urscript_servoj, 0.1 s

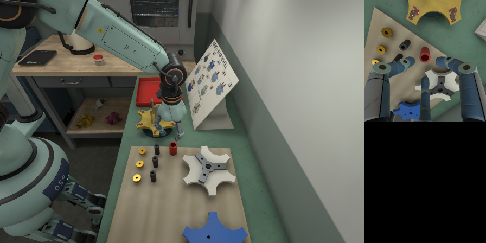R joints -13 30 94 -2 52 10, 515 116 126, 0 0 -100, 100 6 0, 46, tips 0 -31 147, 27 16 146, -27 16 146. Torso joints 315. Base. Camera 539 -347 631, 2 72 -70, 100 0 3
servoj([-0.2239, 0.5187, 1.6379, -0.0276, 0.9068, 0.1820])
rq_move(172)
set_thumb([0.000, -0.031, 0.147])
set_index([0.027, 0.016, 0.146])
set_middle([-0.027, 0.016, 0.146])
set_torso([0.315])
set_base([0.000, 0.000, 0.0000])

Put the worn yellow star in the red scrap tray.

servoj([-0.2953, 0.4544, 1.6254, -0.0328, 0.9910, 0.2544])
rq_move(123)
set_thumb([0.000, -0.049, 0.147])
set_index([0.043, 0.025, 0.146])
set_middle([-0.043, 0.025, 0.146])
set_base([0.000, 0.000, 0.0001])
